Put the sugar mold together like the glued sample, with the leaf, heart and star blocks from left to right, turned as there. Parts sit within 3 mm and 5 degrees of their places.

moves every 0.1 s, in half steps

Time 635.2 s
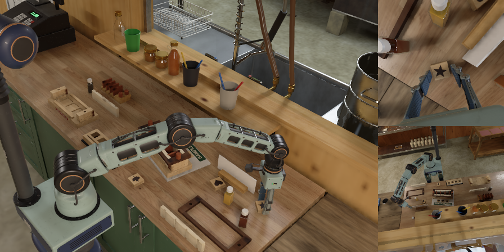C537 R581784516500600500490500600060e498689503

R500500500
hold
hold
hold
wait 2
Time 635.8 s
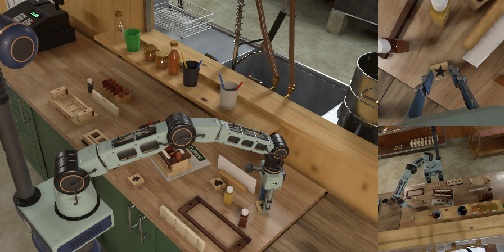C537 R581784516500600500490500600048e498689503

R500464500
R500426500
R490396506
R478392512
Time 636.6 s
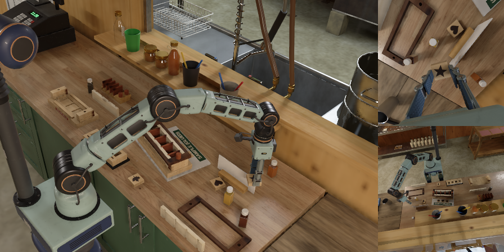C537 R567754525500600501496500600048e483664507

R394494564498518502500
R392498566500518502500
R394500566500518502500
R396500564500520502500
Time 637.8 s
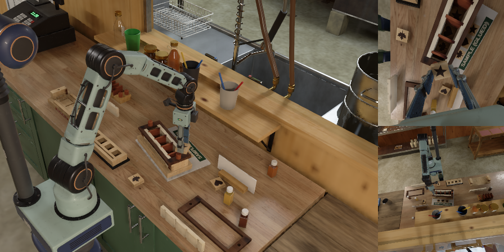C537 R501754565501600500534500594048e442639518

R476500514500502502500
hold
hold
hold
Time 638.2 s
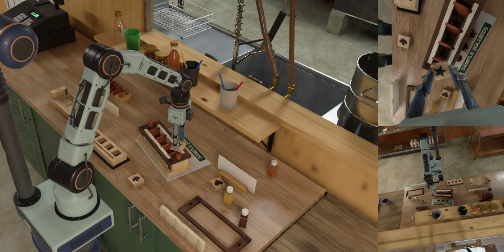C537 R498754567500600500535500594048e441638518

B500501500
B500505500
B499510500
B499516500
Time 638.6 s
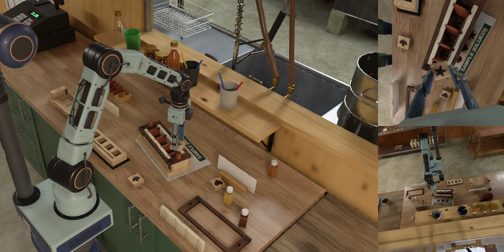C537 R496754568500600500535500594048e439639520

B499521500
B499525500
B499529500
B499532500
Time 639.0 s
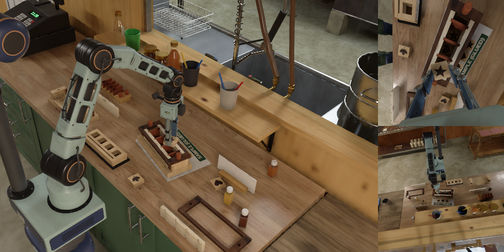C537 R489754576500600500535500594048e431639527

B498534500
B498536500
B498536500
B498536500
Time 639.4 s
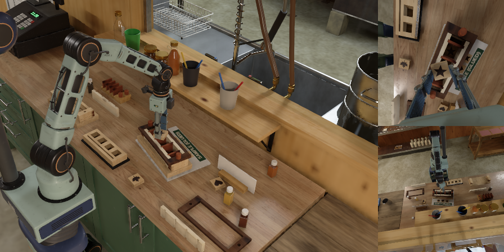C537 R477754586500600500535500594048e420639538

B498535500
B499534500
B499531500
B499528500
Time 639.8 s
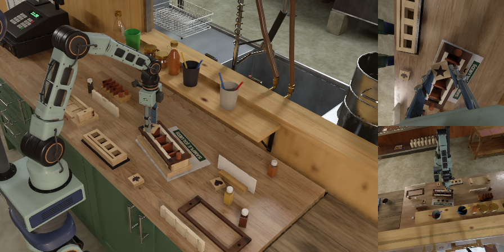C537 R467754597500600500535500594048e410639548

B499525500
B499520500
B499515499
B499509499
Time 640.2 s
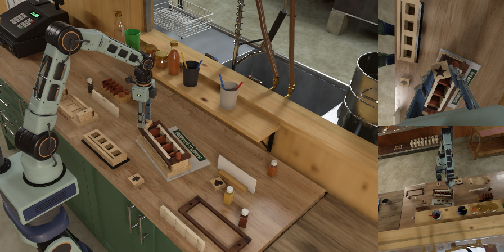C537 R460754603500600500535500594048e403639554

B500504500
hold
hold
hold
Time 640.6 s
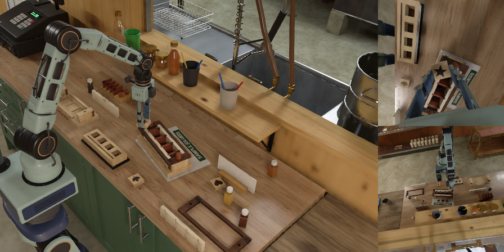C537 R460754603500600500535500594048e402639555

hold
R466500520500504500500
R430500542500508500500
R404498560500512498500
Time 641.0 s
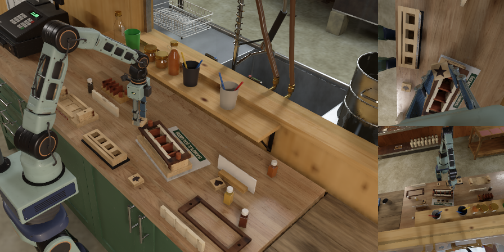C537 R452754608500600500538500592048e399638555

R392498566500514500500
R388500568500518500500
R388502568500520500500
R388500570500520502500
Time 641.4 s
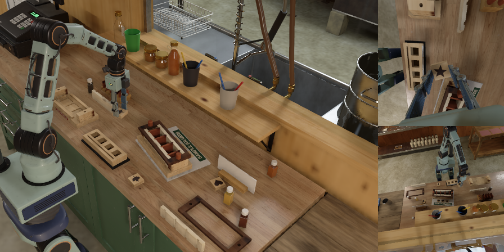C537 R428754622501600500550500587048e390637559

R386500570502520502500
R388500570502520500500
R390500568500520500500
R388504568500520500500
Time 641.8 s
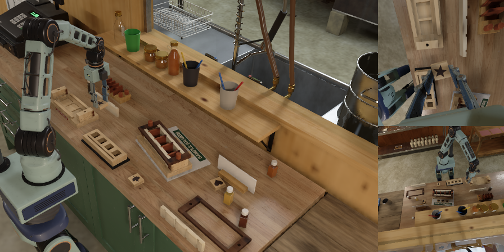C537 R404754637500600499562500578048e381640565

R388510568502518500500
R394528564502516500500
R406548560502514502500
R434566542502508502500
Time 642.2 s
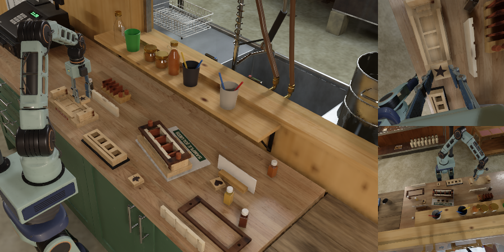C537 R381760651500600499572500570048e372647575

R462570524502504502500
R484554510
R496536502502500500500
R500522498
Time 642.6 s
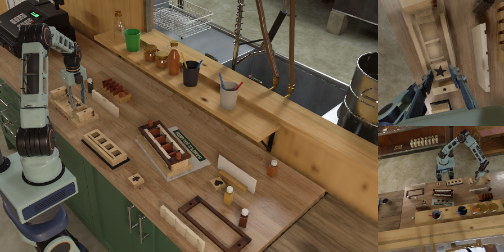C537 R375772654500600500573500569048e370653582

R502512500
R502506500
R500504500
R500502500
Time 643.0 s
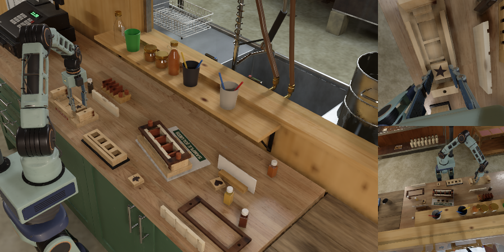C537 R376774654500600500573500569048e370653582

R500502500
hold
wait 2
R498502500
R496504500
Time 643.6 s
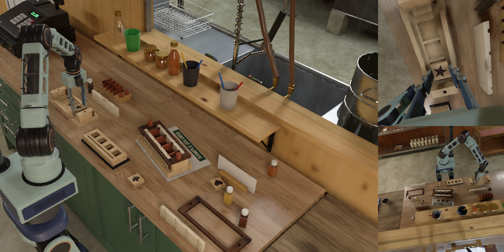C537 R376774654500600500573500569048e370654583

R494504498
R494506498
R496506500
R498508500
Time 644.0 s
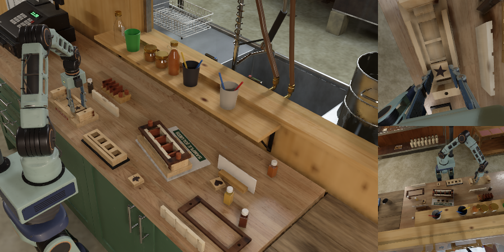C537 R374775654500600500573500569048e369654583

R500508500
R500508498
R500506500
R500506500
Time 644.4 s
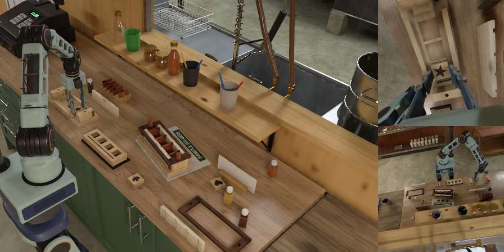C537 R374777654500600500573500569048e369655584

R500510500
R500510500
R500506500
hold
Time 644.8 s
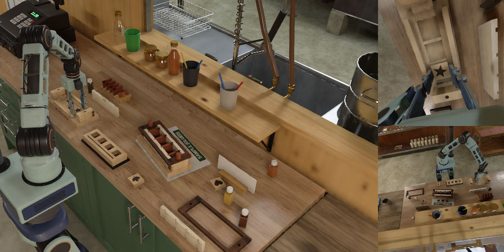C537 R374779654500600500573500569048e369655584

hold
R500502500500500500510
R500502500500500500506
hold
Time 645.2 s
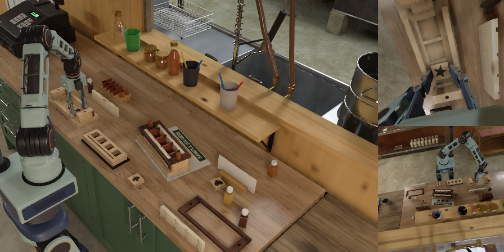C537 R374779654500600500573500569056e369655584

hold
hold
hold
R500460500
R506420496500500500506
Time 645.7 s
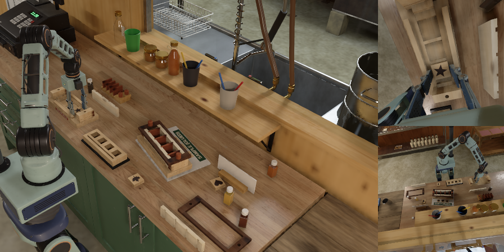C537 R374776654500600500573500569054e369654583

R526402482500498500500
R550412466498496500500
R578440448498490500500
R600468434498482500500
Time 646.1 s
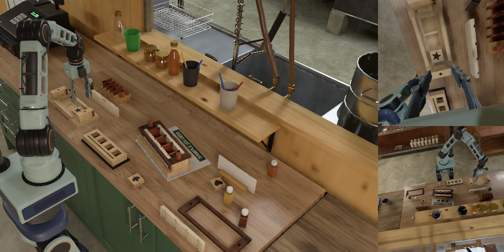C537 R384758647500600500570500571060e374644572

R610488428498478500500
R612496426498478500500
R612500426500476500500
R612500426500474500500
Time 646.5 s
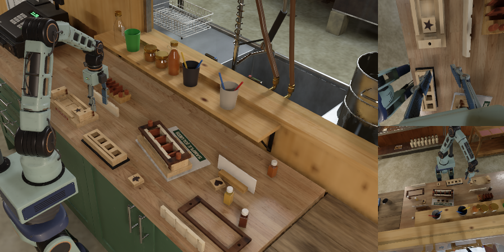C537 R409756631500600501557500582060e383638562

R610500426498474500500
R610500428498474500500
R610500426498472500500
R610500426500470498500
